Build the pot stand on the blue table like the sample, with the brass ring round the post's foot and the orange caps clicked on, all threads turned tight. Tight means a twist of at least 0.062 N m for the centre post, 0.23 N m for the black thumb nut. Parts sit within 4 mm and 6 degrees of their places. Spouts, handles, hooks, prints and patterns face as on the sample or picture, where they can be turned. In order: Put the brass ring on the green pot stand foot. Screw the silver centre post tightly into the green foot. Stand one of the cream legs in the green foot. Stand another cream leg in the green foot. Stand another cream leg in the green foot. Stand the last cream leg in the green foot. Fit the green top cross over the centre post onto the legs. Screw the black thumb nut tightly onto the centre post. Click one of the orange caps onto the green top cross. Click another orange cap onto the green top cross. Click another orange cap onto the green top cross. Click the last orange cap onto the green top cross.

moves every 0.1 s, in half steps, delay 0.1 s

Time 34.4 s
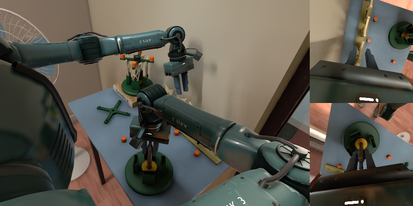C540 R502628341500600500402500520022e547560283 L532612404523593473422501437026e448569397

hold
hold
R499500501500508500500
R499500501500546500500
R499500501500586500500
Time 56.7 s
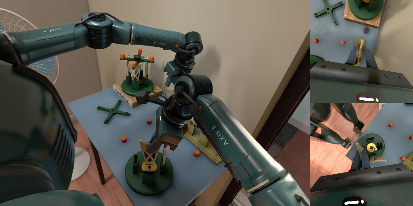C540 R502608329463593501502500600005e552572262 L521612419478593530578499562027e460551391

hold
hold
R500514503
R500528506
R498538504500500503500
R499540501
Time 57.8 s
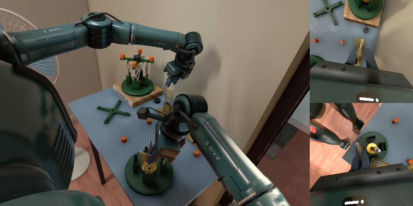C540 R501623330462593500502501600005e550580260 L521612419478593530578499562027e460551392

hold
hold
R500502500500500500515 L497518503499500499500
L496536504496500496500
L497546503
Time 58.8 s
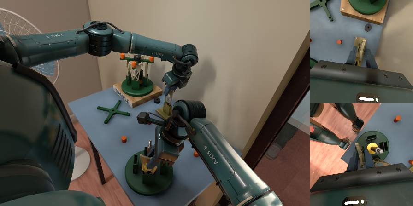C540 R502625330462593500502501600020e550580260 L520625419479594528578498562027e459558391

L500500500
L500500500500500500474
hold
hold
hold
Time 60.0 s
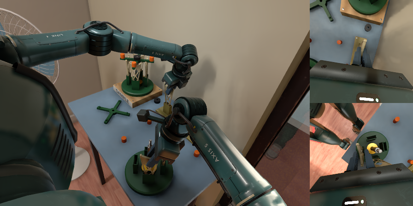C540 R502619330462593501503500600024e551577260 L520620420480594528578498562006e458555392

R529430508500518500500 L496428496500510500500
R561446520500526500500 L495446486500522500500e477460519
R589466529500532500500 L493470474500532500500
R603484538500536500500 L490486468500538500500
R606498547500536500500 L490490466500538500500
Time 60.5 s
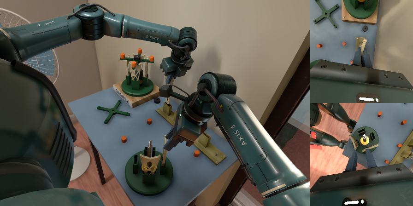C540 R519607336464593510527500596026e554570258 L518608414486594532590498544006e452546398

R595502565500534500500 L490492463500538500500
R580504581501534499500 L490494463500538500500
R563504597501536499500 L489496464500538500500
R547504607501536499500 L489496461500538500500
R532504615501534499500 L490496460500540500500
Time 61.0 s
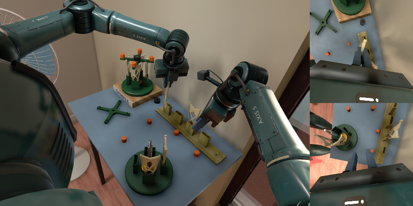C540 R539607357468593521556500583026e551567272 L516606404499593536600498510006e445544402

R523506617500534497500 L489496461500540500500
R518510617500536497500 L489496461500538500500
R515516608501534499500 L489498461500538500500
R511524577501524499500 L490498460500538500500
R507528546501516499500 L490498460500538500500
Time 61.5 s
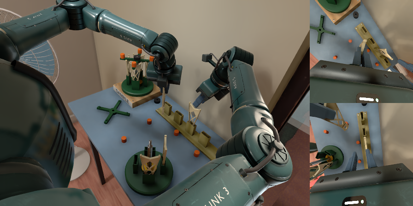C540 R545611384476593529577501563026e538563296 L513605394511593534596498474006e439543405

R502520520 L490496460500538500500e487488504
L490496460500538500500
L489496458500540500500
L489498458500540500500
L487498460500538500500
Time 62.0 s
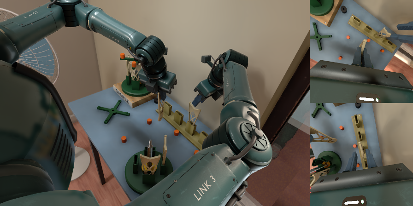C540 R545613386477593530580500561026e536564298 L510605383523593529581498441006e436541406

L489498458500538500500
L489496458500538500500
L489498458500538500500
L487498460500540500500
L489498458500540500500
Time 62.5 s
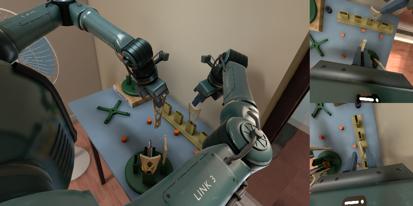C540 R545613386477593530580500561026e536564298 L507604372531593520555499417006e433541407

L488498457500538500500
L488500457500538500500e497496500
L486500458500538500500e499494499
L486500458500538500500e497496500
L486504458500538500500e499502501
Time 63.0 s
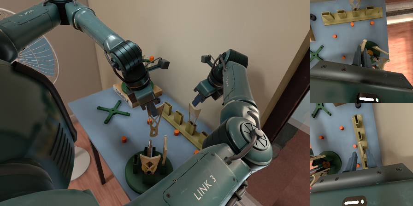C540 R545613386477593530580500561026e536564298 L504604361536593508523500403006e432540407

L486506461500538500500e501506499
L491510470500530500500e500502500
L494516481500520500500e501506499
R501500501 L498510491e500504500
Le500502500
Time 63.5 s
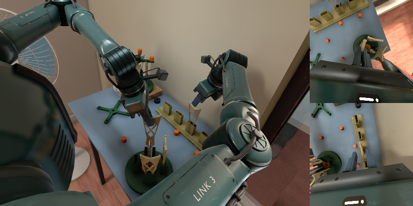C540 R545614387478593530580500561026e536564298 L502607354537593500500500400006e432541407

L500500500
hold
L500502500
L500514500
L500528500500502500500
L501538501
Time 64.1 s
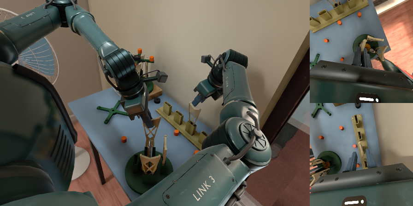C540 R545613387478593530580500561026e536564298 L502609354537593500499500400006e432543408

L500542500
L501542499
L501542499
L500540500
L500536500
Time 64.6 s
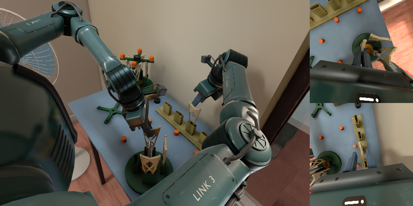C540 R545613387477593530580500561026e536564298 L502621354537593500499500400006e434550407

L500524500
hold
hold
hold
R497518503497500497500 L500500500500500500515
R493536504494500497500
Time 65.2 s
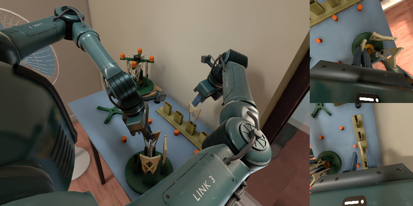C540 R545614387478593530580500561026e535564299 L502624354537593500499500400006e434552407

R493546504
R499548501499500499500
R500546500
R501538501
R500522500
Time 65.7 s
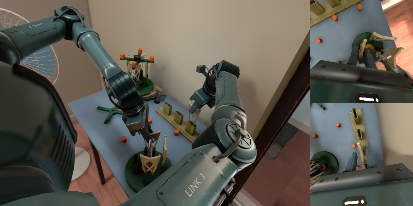C540 R544625387479594528579500561026e531568301 L502624354537593500499500400021e434552407

R500508500
hold
R500498500500500500474
hold
R500500500
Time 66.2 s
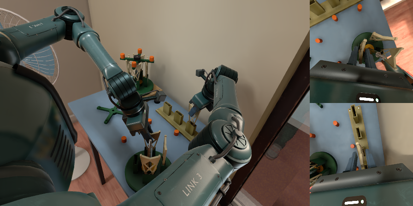C540 R544627387479594528579500561017e531569301 L502624354537593500499500400021e434552407

hold
hold
hold
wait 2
R499474501 L500470500e497478503
R499446501e506484500 L497442503500500500536e490460504
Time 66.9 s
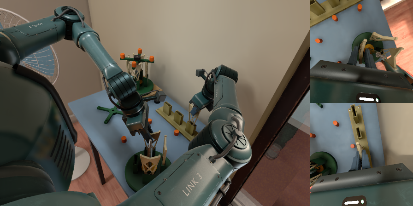C540 R544626387479594527579500561005e531568301 L502622354537593500499500400021e434551407

R499422501e516466494 L491430511500496500500e480456508
R496418498500504500500 L481440526500490500500e464464508
R493404495500510500500 L465462554500486500500
R485400487500516500500 L449488577501484501500
R470406473500518500500 L440512591500482503500
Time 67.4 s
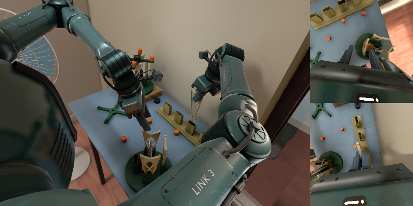C540 R543605387481594529582499557005e537558297 L497609362537593503507500400056e420543411

R455416460501520501500 L437524594500482503500
R441436448501520501500 L437532594500482503500e392512501
R432452441500520500500 L437532591500482503500
R425468433499518501500 L438532592501482501500
R421478432500518503500 L437534594501482501500
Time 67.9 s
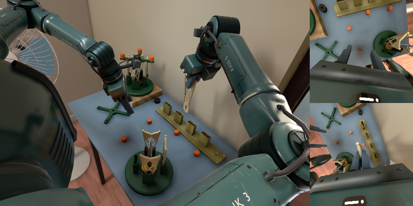C540 R528587375487593533591498541005e547555283 L480616386535594508523500403057e392547410

R421484432500518503500e515510469 L438534592500482503500
R421486432499520501500e512504475 L438536589500482503500
R421486432499520501500e508496485 L440546585500480503500
R421486432499520501500e506494489 L446558580500480500500
R421498432500518503500 L456576565500482500500
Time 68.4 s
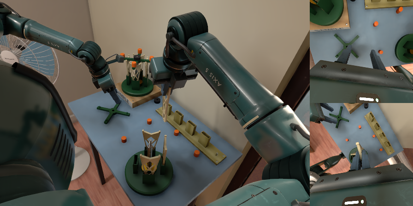C540 R507582357492593536597499524005e551555277 L463627410531594513539500408057e374551405

R425516433500518500500 L467588547500482503500
R436548445500520500500 L482582525500486503500
R451572458500520503500 L494560511500492500500
R471590475500518503500 L500532503500496500500
R486594488501518501500 L500510500
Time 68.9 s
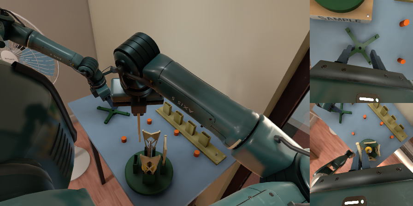C540 R491592342498593537600500507005e550561277 L457646419529594516550500413057e378555406

R496580496500514500500
R499556499500508500500
R501528501500504500500
hold
R500500500
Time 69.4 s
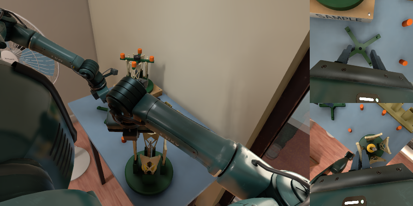C540 R490608341501593538600500498005e549569276 L457646419528594517550500414057e378555406

hold
R500502500
R500514500
R500528500
R500536500
R500540500
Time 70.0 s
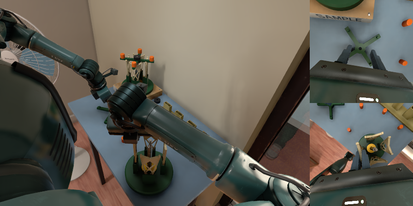C540 R490613341501593538600499498005e548572275 L457646419528594517550500414057e378555406

R500542500
R500544500
R500542500
R500536500
R500522500
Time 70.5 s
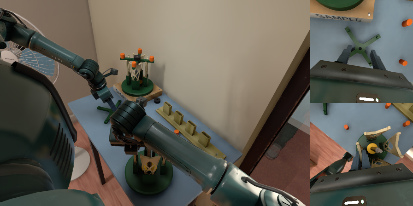C540 R490624341501593538600499498005e547577273 L457646419528594517550500414057e378555406

hold
hold
R500502500499502501515 L499520501e513500505
L500540503501498499500
L500546503
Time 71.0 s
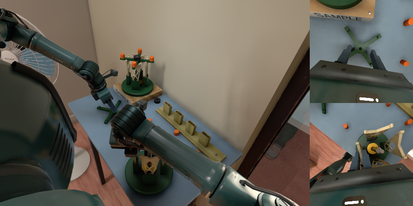C540 R490625341501593537600500497018e547578272 L457650419529594517551500414057e380555407

L500540500
R500498500 L500522500
L500508500
hold
L500500500500500500472
hold
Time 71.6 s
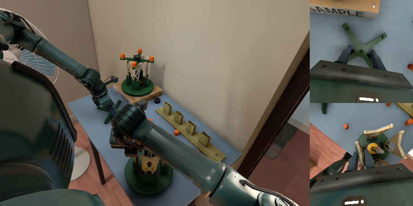C540 R490625341501593537600500497020e547578273 L457655419529594518551500414057e382557408

hold
hold
hold
hold
hold
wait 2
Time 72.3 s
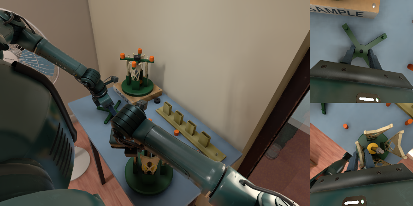C540 R490625341501593537600500497020e547578273 L457655419529594517551500414041e382557408

hold
R500472500 L500474497500498500500
R500446500501498501500 L505446493
R501436499506488503500 L515424475500496500500
R506444495508478506512 L526420454500494500500
R516456491509472510500 L536422439500494500500
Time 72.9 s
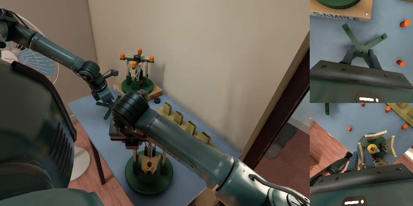C540 R490613341496592540600502505027e550572271 L460642414528594518554500416041e379554407

R525466485511468512500 L541432432500494500500e528482512
R532476481511466512500 L544440427500494500500
R535484479511466512500 L544444424500494500500
R536492477512466510500e510488417 L544446421499494501500
R536496477512466510500 L544446421500494500500
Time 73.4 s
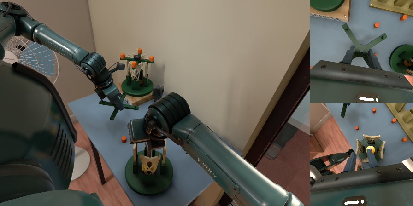C540 R499607336474586544593511535032e555569250 L471625394527594520558500419041e391551410

R536496477512466510500 L546446423500494500500
R538498476511466512500 L546446423500494500500
R538500476511466512500 L546446423500494500500e598472503
R539502478514466512500 L546446423500494500500e605466493
R539502478514464512500 L546446423500494500500
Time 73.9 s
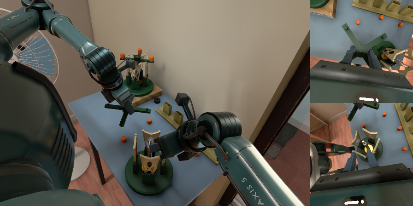C540 R509607330452577542577514563032e554569234 L484611374526594522563501422041e416545411

R539502478512464510500 L546446423499494501500
R540502479512466510500 L546446423500494500500
R542504480512466510500 L547450421499494499500e596466460
R542504483512466510500 L546462420499494499500
R542504489512466510500 L544480424500494500500
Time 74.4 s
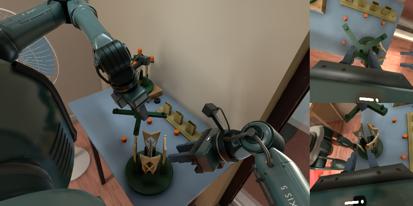C540 R520608324432567531552513584032e553573232 L496598353525594523567500426041e442537402

R544504498512466510500 L535514438500494500500
R542506505512466510500 L524544456
R538508517512466510500 L512554478499498499500
R533508527512466510500 L505548493499498499500
R528512531512466510500 L501528499
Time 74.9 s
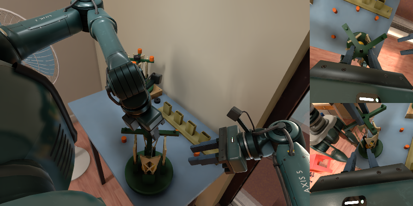C540 R530609327419556515522506597032e553576247 L502607343524594524570500429041e455542395

R524516529511468509500
R516520520510476507500
R509522510505484506500
R504516502501492501500
R501506501
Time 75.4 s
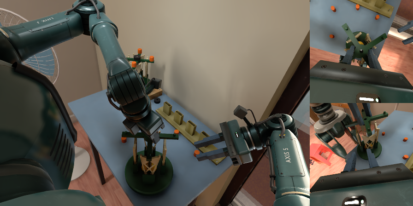C540 R534614331413550502502501600032e550578262 L502608343524594524570500429041e455543395

hold
R500500500500500500500
hold
L500502500
L500510500500498500500
L500520500
L500526500500498500500
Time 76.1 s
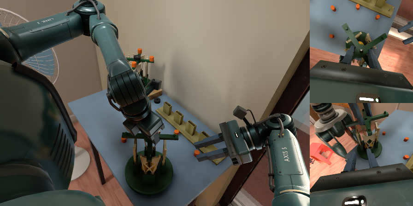C540 R534614331413550502502501600032e550578263 L502610343524594524571500429041e456544395

L500530500
L500530497
L500528497
L500518500
hold
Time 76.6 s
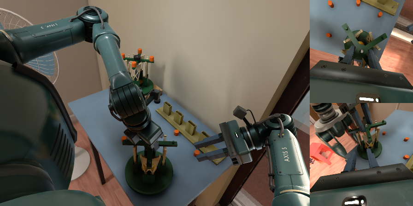C540 R534614331413550502502501600032e550578262 L502617343524594524571500430040e457548394

hold
hold
L500500500500500500511
hold
hold
hold
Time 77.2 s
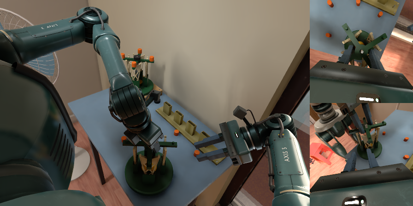C540 R534614331413550502502501600032e550578262 L502617343524594524571500430051e456548394

L500484500e499484501
L500458503500496500500e497468500
L502448520500490500500
L505458547501484501500
L505478577501478501500
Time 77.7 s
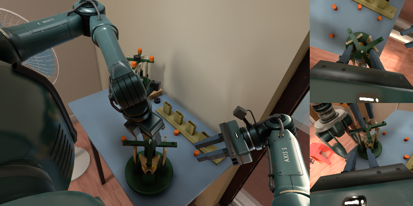C540 R534614331413550502502501600032e550578262 L502608347522594526576500434051e453543396

L506504598501474499500
L508524609501470499500
L510534611503470500500
L508536609503470500500
L508538609501470499500e462514518
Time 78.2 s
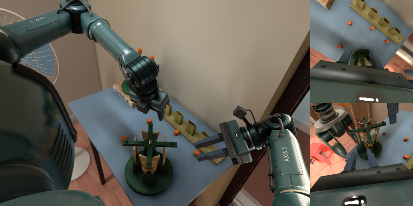C540 R534614331413550502502501600032e550578262 L504614375515594532590501456051e441546404

Re500496497 L508538609501470499500
R500500500 L510536608503470500500
L508536606503470500500
L507540608501470499500
L508538606501470499500
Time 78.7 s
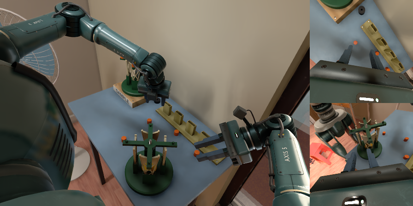C540 R534614331413550502502501600032e550578262 L506623404506593536599501483051e435550407

L508538606503470500500
L510540605503470500500
L508542604501470499500
L509548598501470499500
L509560590501472499500
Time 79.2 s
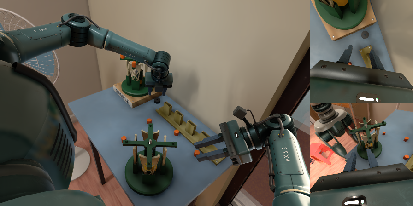C540 R534614331414550502502501600032e550578262 L507634432495593537599501511051e440559404

L507566567501476499500
L504560537501482499500
L504542513501490499500
hold
L501504499
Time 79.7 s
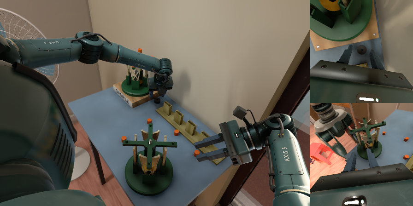C540 R534614331414550502502501600032e550578262 L508647442491593537597500525051e448568398

hold
hold
L506516500
L507532502501500499500
L506538497
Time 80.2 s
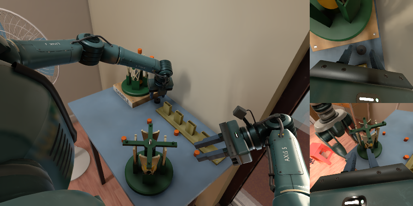C540 R534614331413550502502501600032e550578262 L509650443491592537597499525051e450570396

L503532500
L501520499
hold
L500500500
L500500500500500500472
hold
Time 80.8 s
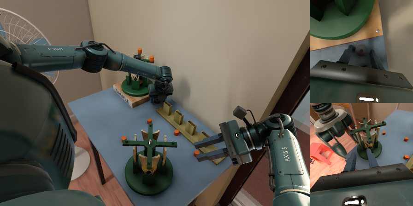C540 R534614331413550502502501600032e550578262 L509654443491592538597499524051e452573394

L500500500
hold
hold
hold
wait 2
L500474500500506500500
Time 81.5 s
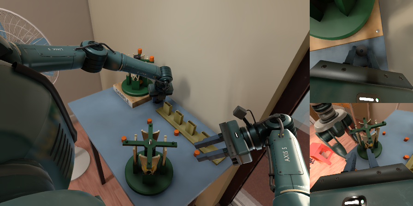C540 R534614331413550502502501600032e550578262 L509654443492592538597499524032e452573394

L502446496500514500500
L500422489500524500500
L500414473500532500500
L498416456500536500500
L495426439500536500500
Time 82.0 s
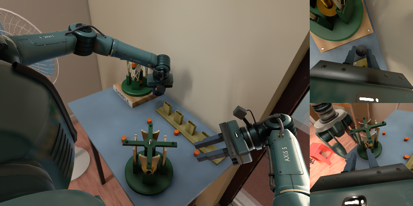C540 R534614331413550502502501600032e550578263 L509636437500592539600499502032e440560404

L493440425499536501500
L494450416499538501500e468460516
L494460411500538500500e477464510
L493464406500538500500
L493466406499536501500
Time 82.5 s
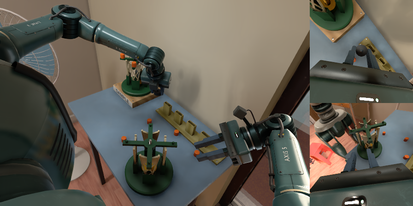C540 R534613331413550502502501600032e550577263 L508623415513592537595499468032e431550408

L493468406499536501500
L494468408499536501500
L493468406500538500500
L493466406500538500500
L491466405499536501500
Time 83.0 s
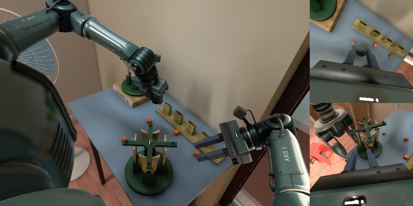C540 R534614331413550502502501600032e550577263 L506614390524592531579500438032e430546409

L491468405499536501500e517476492
L493468406500538500500
L493468406500538500500
L490468406499536501500
L491470405499536501500
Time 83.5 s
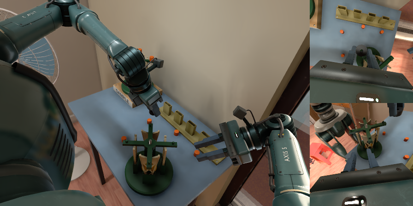C540 R534614331413550502502501600032e550578263 L504605365532592521554500416032e435540406

L491478405499536501500
L491492410500534500500e545488475
L490508422500530500500
L494524449500524500500
L498532474499516501500
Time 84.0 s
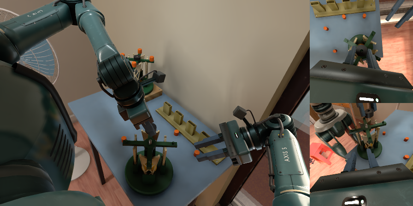C540 R534614331413550502502501600032e550578262 L502606343536593511526501403032e446539401

L502522493
L500508500
L500500500
hold
L500502500
L501510501499500499500
